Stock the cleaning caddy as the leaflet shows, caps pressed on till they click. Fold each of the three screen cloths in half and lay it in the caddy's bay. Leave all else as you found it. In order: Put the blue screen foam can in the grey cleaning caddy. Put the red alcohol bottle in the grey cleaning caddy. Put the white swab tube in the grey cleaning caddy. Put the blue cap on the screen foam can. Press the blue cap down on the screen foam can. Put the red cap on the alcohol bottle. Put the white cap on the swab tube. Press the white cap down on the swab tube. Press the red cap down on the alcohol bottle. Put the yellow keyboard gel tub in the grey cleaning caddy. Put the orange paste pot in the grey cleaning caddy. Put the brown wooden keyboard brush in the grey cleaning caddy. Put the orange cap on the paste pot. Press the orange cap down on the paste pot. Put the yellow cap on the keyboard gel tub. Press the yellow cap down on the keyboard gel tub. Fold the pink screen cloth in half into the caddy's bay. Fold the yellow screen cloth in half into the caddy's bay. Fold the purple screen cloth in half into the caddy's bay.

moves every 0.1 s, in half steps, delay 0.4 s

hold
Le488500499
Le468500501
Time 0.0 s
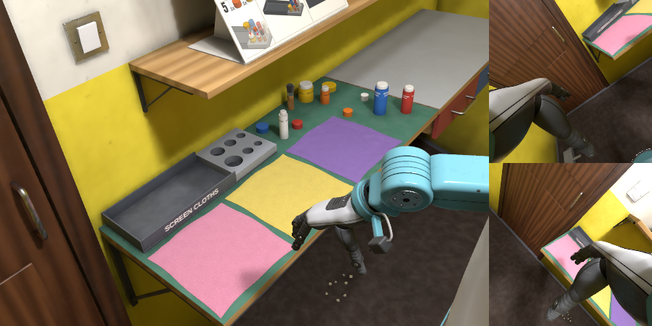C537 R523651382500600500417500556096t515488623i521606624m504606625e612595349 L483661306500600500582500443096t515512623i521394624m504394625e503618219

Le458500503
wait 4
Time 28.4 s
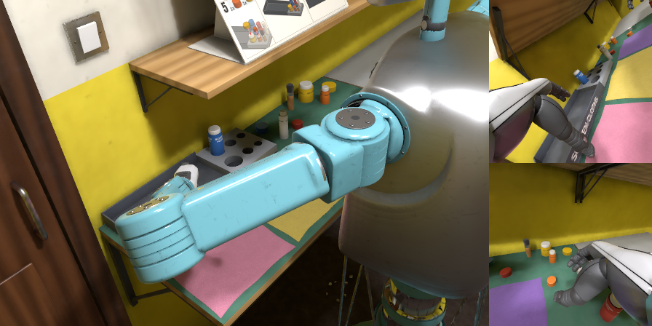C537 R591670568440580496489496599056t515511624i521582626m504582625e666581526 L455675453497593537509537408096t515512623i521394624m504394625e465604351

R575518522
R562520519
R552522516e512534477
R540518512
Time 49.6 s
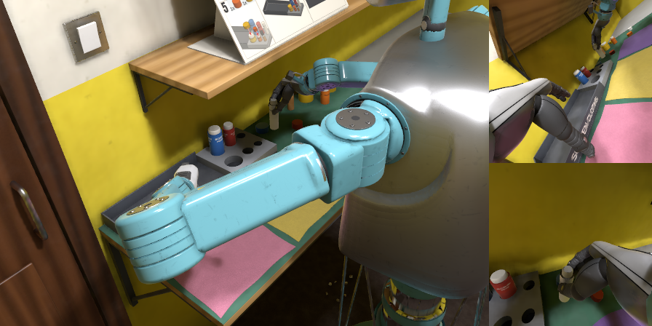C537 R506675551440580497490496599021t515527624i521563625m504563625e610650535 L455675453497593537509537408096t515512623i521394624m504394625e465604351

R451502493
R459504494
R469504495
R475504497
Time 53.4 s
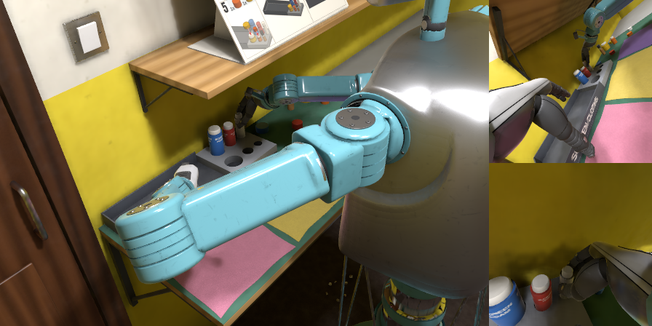C537 R481683548442581498490496599021t515527624i521563625m504562625e585651527 L455675453497593537509537408096t515512623i521394624m504394625e465604351

hold
Rt500504499i500497499m500498499
Rt499500500i500500501m500500501
R500500500t500499500i500501500m500501500
Rt500499500i500502500m500502500
Rt500498500i500503499m500503499
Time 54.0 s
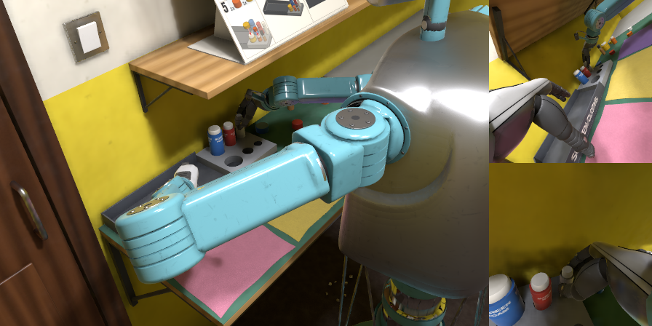C537 R481684548442581498490495599022t515526624i521563625m504563625e585651526 L455675453497593537509537408096t515512623i521394624m504394625e465604351

Rt500497500i500503500m500503500
Rt500494500i500508500m500509500
Rt500496500
Rt500498500
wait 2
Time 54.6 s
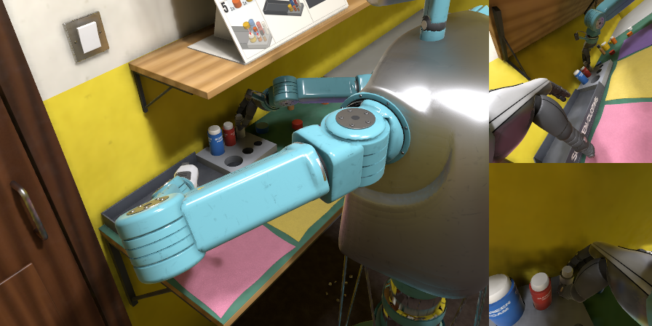C537 R481684548442581498490495599028t515523624i522567625m504566625e585651526 L455675453497593537509537408096t515512623i521394624m504394625e465604351

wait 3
R504496500
R508490501
R514482500
R518474500
R524468501
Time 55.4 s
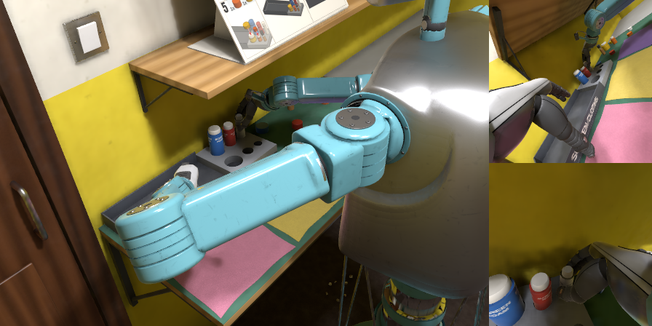C537 R481684548442581498490495599038t515520624i522573625m504573625e585651526 L455675453497593537509537408096t515512623i521394624m504394625e465604351

R529466505t500497500i500503500m500503500
R534470512500498500500e531488525
R538480520
R545490529498496500500t500494500i499506500m500506500
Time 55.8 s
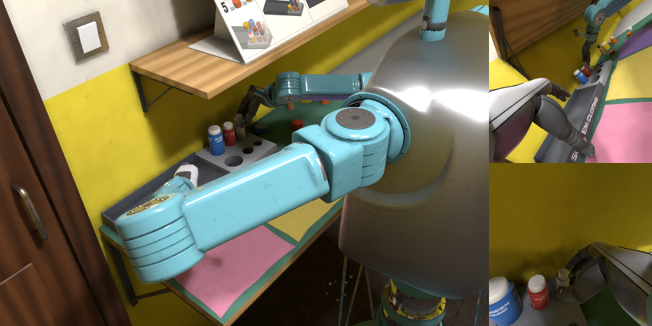C537 R484681548442581498490495599038t515520624i522573625m504573625e587651528 L455675453497593537509537408096t515512623i521394624m504394625e465604351

R550500537496494500500t500497500i499503500m500502500
R553508543496494500500t500493500i500507500m500507500
R551516545496494500500t500498500i500502500m500501500
R545524541496494500500t500493500i500507500m500507500e554486516
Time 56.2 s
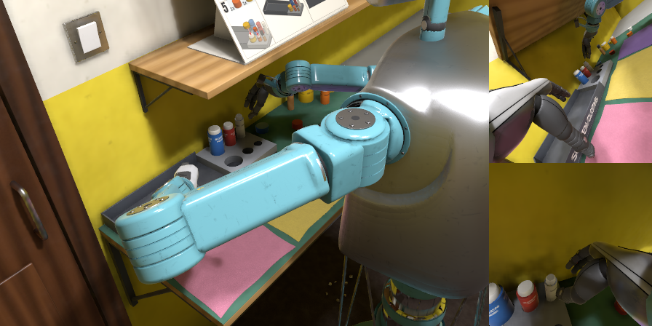C537 R491674550442581498490495599043t515518624i522576625m504576625e594649532 L455675453497593537509537408096t515512623i521394624m504394625e465604351

R538530538t500498500i500501500m500501500e544488513
R528534531t500493500i500506500m500507500
R519532524t501498500i500501500m500502500
R512526515t501493500i500507500m500507500
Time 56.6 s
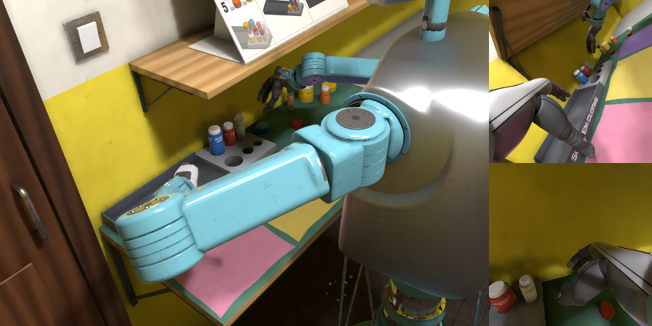C537 R501676558442581493485498599054t515512624i521582625m504582625e606648536 L455675453497593537509537408096t515512623i521394624m504394625e465604351

R507518509t500492500i500508500m500508500
R503510506500500500500
hold
hold
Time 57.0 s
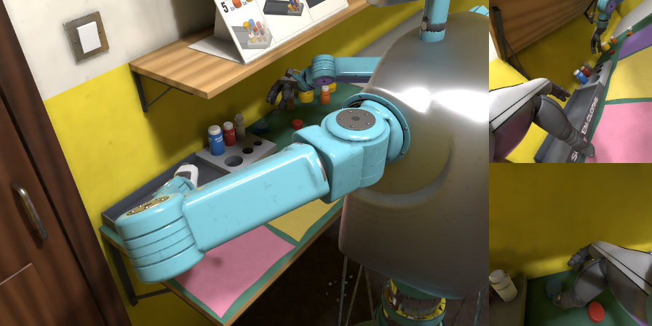C537 R508682565442581491484499599064t515507624i521586626m504587625e613646538 L455675453497593537509537408096t515512623i521394624m504394625e465604351

hold
hold
Rt500499500i499502500m500494499
Rt500495500i497506500m501474491
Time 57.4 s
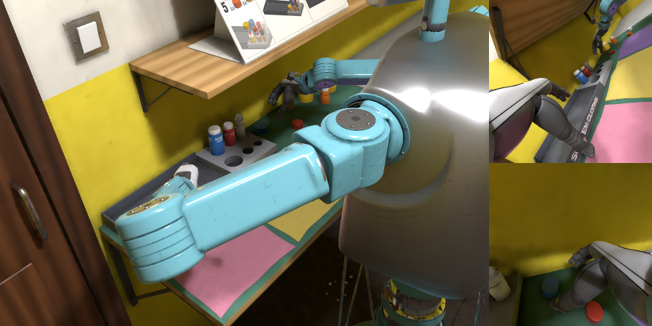C537 R509685566442581491484499599080t515499624i521594626m504594625e614647537 L455675453497593537509537408096t515512623i521394624m504394625e465604351

Rt501491500i496509499m501458474
Rt500490499i495509498m502459458
Rt501493499m502474459
Rt500497499
hold
Rm500499496
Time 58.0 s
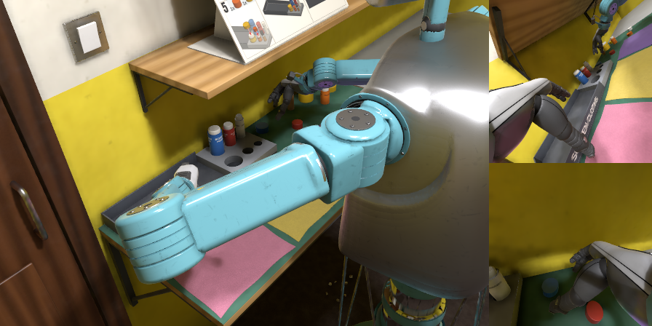C537 R509685566442581491484499599075t515495624i519600625m504570616e614647537 L455675453497593537509537408096t515512623i521394624m504394625e465604351

hold
hold
hold
hold
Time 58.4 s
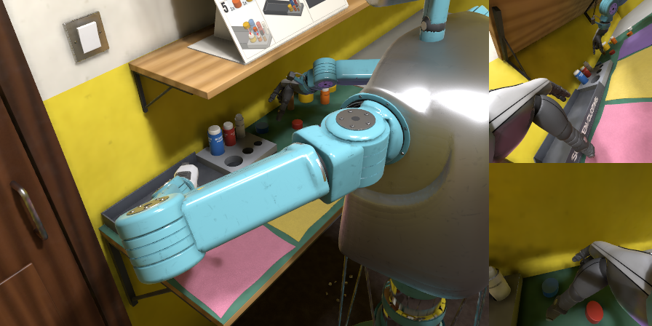C537 R509685566442581491484499599072t515488623i515605624m506544576e614647537 L455675453497593537509537408096t515512623i521394624m504394625e465604351

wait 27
R500502500t500502501i500498501
R498504498
R496508498t500504501i500496501
R494510499t500506502i500497501
R492510499t500502501i500498501
R492510499t500502501
R494510499t500505501i500496501m500500499
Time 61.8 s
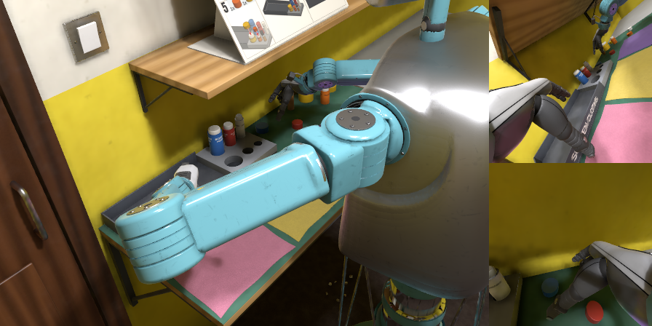C537 R509685566442581491484499599069t515490624i515604624m506543574e614647537 L455675453497593537509537408096t515512623i521394624m504394625e465604351

R494510499t500503500i500497500m501500500
R494510499i500497500
R494510499t500501499i500498499m500500501
R494510499t500502499i500497499
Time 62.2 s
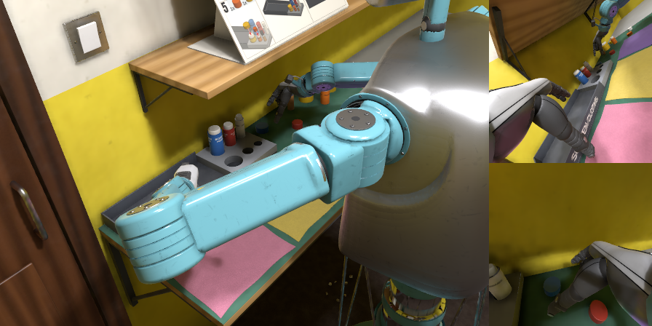C537 R507687566442581491484499599064t515493625i515600626m506543574e612648536 L455675453497593537509537408096t515512623i521394624m504394625e465604351

R494510499t500503500i500496500
R494510501t500504500i500495500
R492512499t500505500i500495500
R492512499i500495500
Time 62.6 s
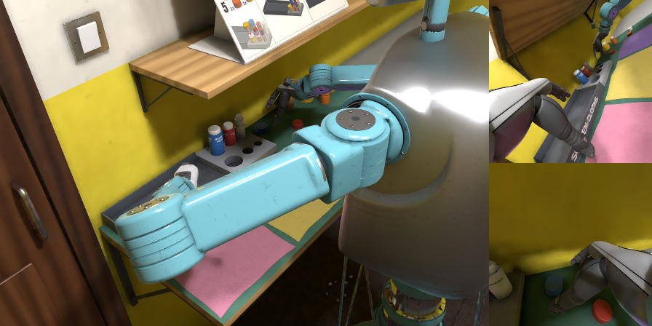C537 R506689566442581491484499599058t515497625i515596626m507543574e611649535 L455675453497593537509537408096t515512623i521394624m504394625e465604351

R490516499t500504500i500496500
R488518497t500504500i500495500
R486520498t500504500
R484522498t500504500i500496500
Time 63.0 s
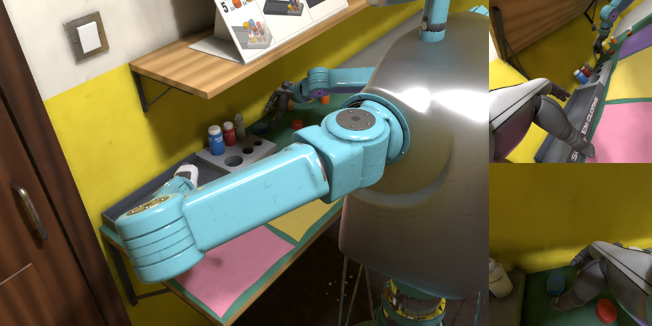C537 R504692565442581491484499599051t515501625i515590625m506543575e609650535 L455675453497593537509537408096t515512623i521394624m504394625e465604351

R484522498t500504500
R486518498t500504500
R492512499t500501500i500498500
R494508499t500505500i500493500m500500498
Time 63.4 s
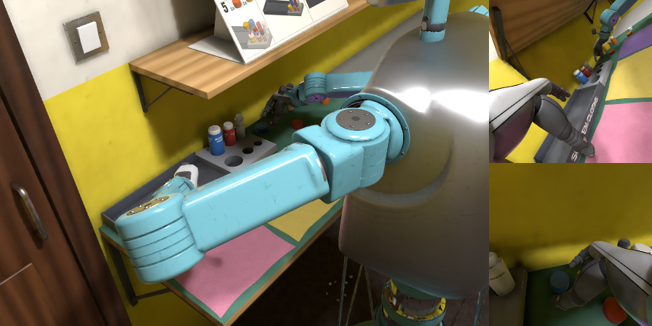C537 R502695565442581491484499599043t515506625i516585625m506543575e606652533 L455675453497593537509537408096t515512623i521394624m504394625e465604351

Rt500499500i500499500m501500500
Rt500501500i500501500m501500500
Rm500500501
hold
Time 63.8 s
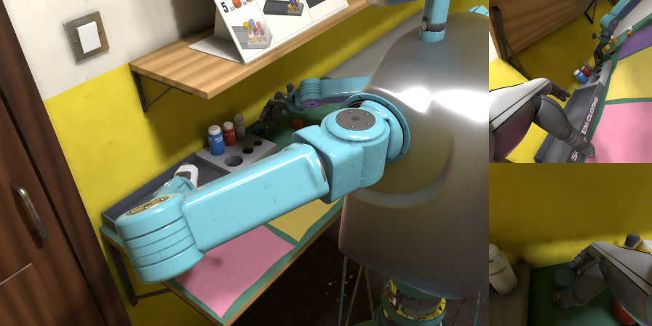C537 R499699565442581491484499599038t515510625i516582625m506543575e603653531 L455675453497593537509537408096t515512623i521394624m504394625e465604351

hold
Rt500505500i500495500
hold
Rt500505500
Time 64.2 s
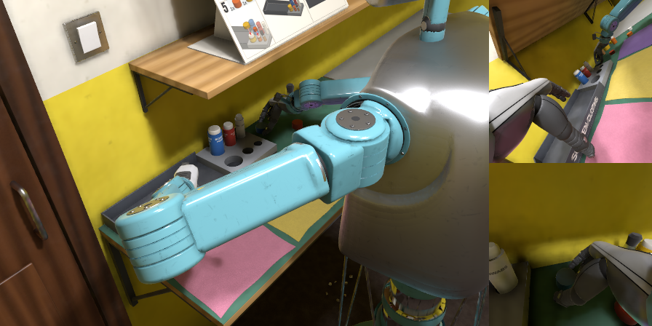C537 R499700565442581491484499599036t515511625i516581625m506543574e602653531 L455675453497593537509537408096t515512623i521394624m504394625e465604351

Rt500504500i500495500
Rt500504500i500495500
Rt500504500i500495500
Rt500504500i500495500
Rt500501500i500499500
Rt500510498i501490498m500500498
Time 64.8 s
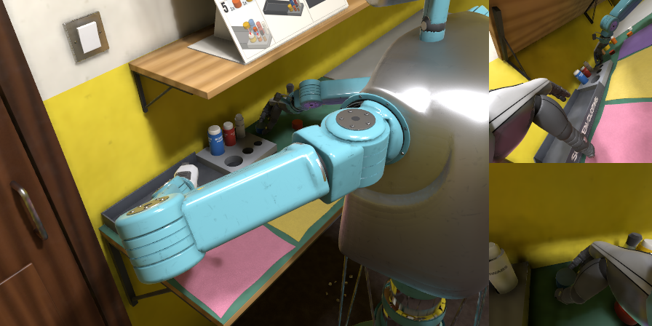C537 R499700565442581491484499599029t515516625i516576625m506543574e602653531 L455675453497593537509537408096t515512623i521394624m504394625e465604351

Rt501520495i502481495m500500497
Rt502526493i503474492m500500497
Rm500500497
Rt502526493i503474492m500500497
Rm500500497
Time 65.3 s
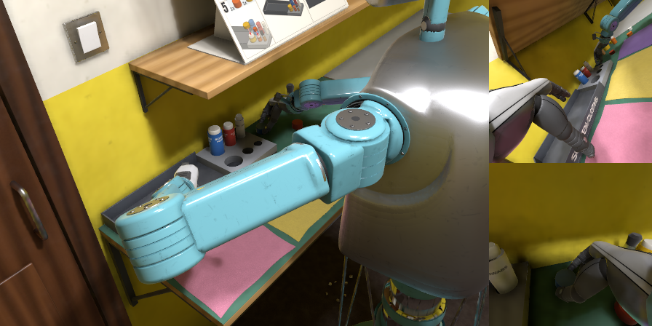C537 R499700565442581491484499599023t515520624i516572625m506544573e602653531 L455675453497593537509537408096t515512623i521394624m504394625e465604351

Rm500500497
Rm500500497
hold
Rm500500497
R502494500
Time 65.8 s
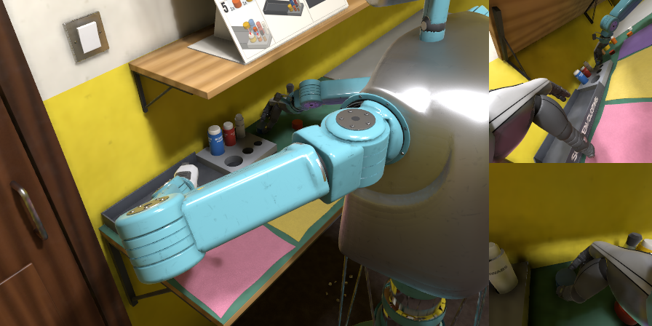C537 R499700565442581491484499599021t515521624i515570625m506544569e602653531 L455675453497593537509537408096t515512623i521394624m504394625e465604351

R504486498
R505474493m500501498
R507464489e514486515
R508450481
R509440473
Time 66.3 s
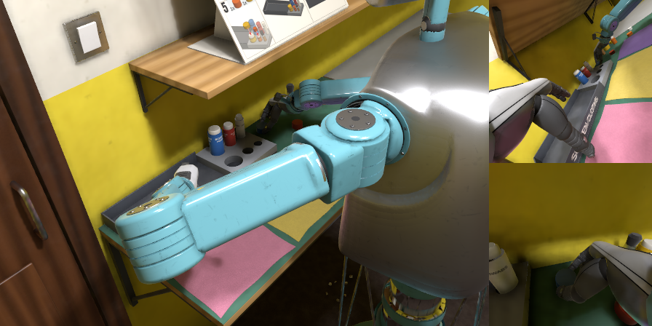C537 R499699564442581491484499599021t515521624i515570625m506544565e602653531 L455675453497593537509537408096t515512623i521394624m504394625e465604351

R508434467
R504432463
R495436458
R487446453
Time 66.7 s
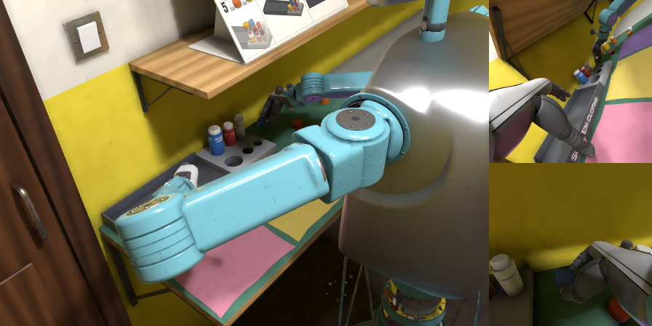C537 R500692562442581492484499599022t515521624i515570625m506545563e605651533 L455675453497593537509537408096t515512623i521394624m504394625e465604351

R472456451e464494498
R458466448e449496494
R446478448
R438488448
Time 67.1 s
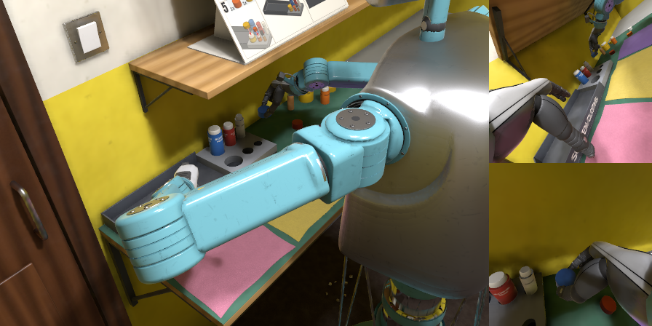C537 R501678554442581492484499599022t515521624i515570625m506545563e606649535 L455675453497593537509537408096t515512623i521394624m504394625e465604351

R433492453
R429496457
R431500459
R434500463e436486471
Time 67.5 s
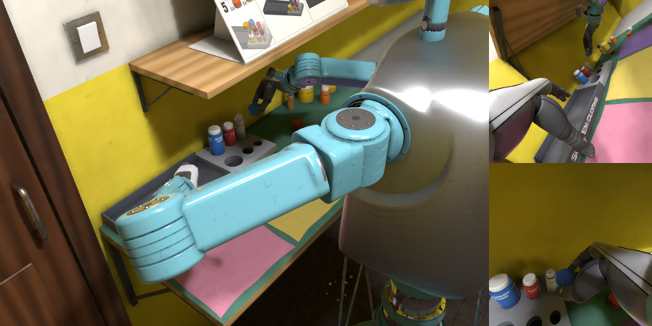C537 R493671544442581491484499599022t515521624i515570625m506545563e596649533 L455675453497593537509537408096t515512623i521394624m504394625e465604351

R440500468
R449500475
R462504482
R470504487
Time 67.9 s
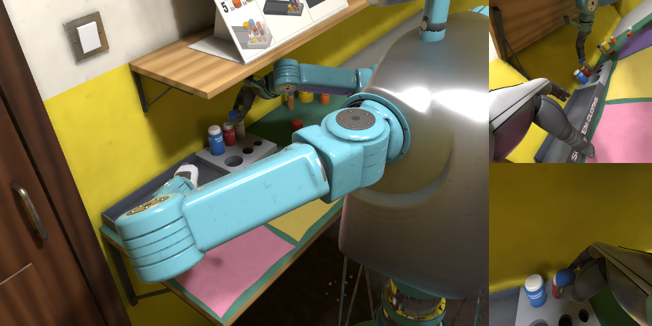C537 R478669535442581491484499599022t515521624i515570625m506545563e580649526 L455675453497593537509537408096t515512623i521394624m504394625e465604351

R481502492
R487500495
hold
hold
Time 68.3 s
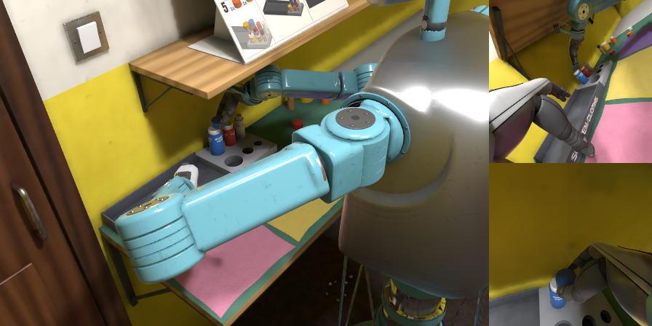C537 R467670529442581491484499599022t515521624i515570625m506545563e570647521 L455675453497593537509537408096t515512623i521394624m504394625e465604351

hold
R500502502498500500500
R498502502494500499500
R498502502492500499500
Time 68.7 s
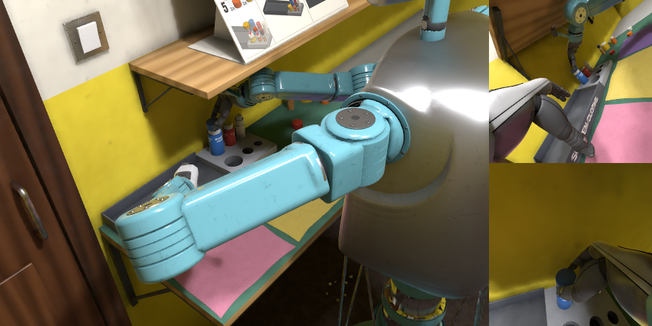C537 R464670528442581491484499599022t515521624i515570625m506545563e568646519 L455675453497593537509537408096t515512623i521394624m504394625e465604351

R496502502490500499500
R496502502490500499500
R496502502492500501500
hold
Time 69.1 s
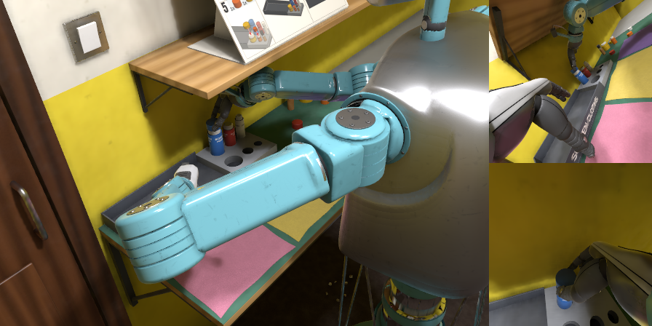C537 R464670528442581489484502599022t515521624i515570625m506545563e567646519 L455675453497593537509537408096t515512623i521394624m504394625e465604351

hold
hold
R502500500
R504502500
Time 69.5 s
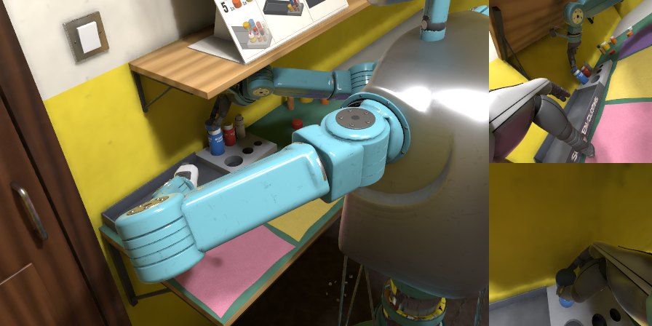C537 R463671529442580484484507598022t515521624i515570625m506545563e567645519 L455675453497593537509537408096t515512623i521394624m504394625e465604351

hold
R502502500
hold
hold
hold
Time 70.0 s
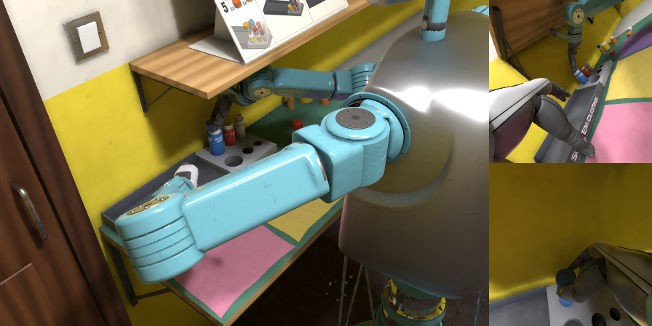C537 R464671528442580484484508598022t515521624i515570625m506545563e567646519 L455675453497593537509537408096t515512623i521394624m504394625e465604351

hold
R502500500
R502502500
hold
R500506502
R500508502
R500510500
R500510500
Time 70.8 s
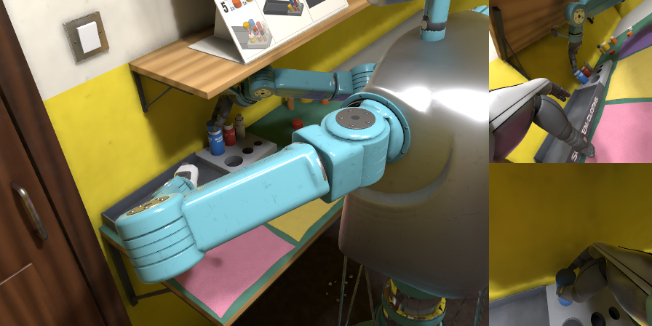C537 R464672528442580484484508598022t515521624i515570625m506545563e568646519 L455675453497593537509537408096t515512623i521394624m504394625e465604351

R500510500
R500508500
R500506500
R500506500
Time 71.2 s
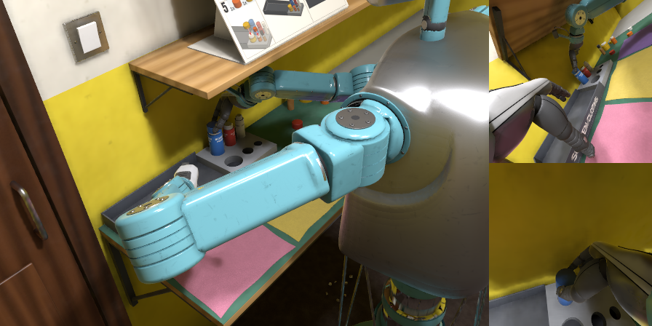C537 R464673529442580484484508598022t515521624i515570625m506545563e568647519 L455675453497593537509537408096t515512623i521394624m504394625e465604351

hold
hold
R500506500t503533489i505470489
Rt503534488i505469488
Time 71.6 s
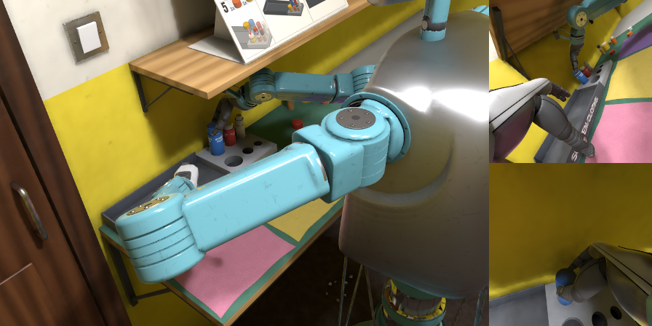C537 R464674529442580484484507598021t515521624i515569625m506545563e568647519 L456675453497593537509537408096t515512623i521394624m504394625e465604351

R500508498t503536487i503467486
R500506498t505535488i499466486
R500510500
hold
R502512500t506535488i504467487
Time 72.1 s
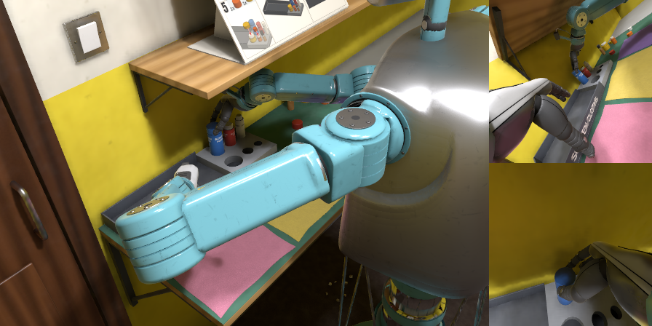C537 R464675529442580484484507598020t514523624i522569626m506545563e568647518 L456675453497593537509537408096t515512623i521394624m504394625e465604351

R502514500
hold
hold
hold
